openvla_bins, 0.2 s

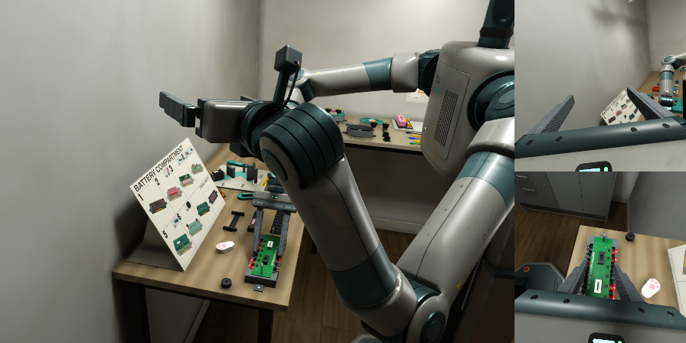R 31 226 1079, -16 97 -20, -98 -13 18, 62. L -80 -112 603, -49 -33 81, 86 -5 50, 128. Camera 1556, 4 -90 -42

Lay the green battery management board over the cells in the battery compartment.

129 104 124 129 141 133 123 128 128 128 128 128 128 255
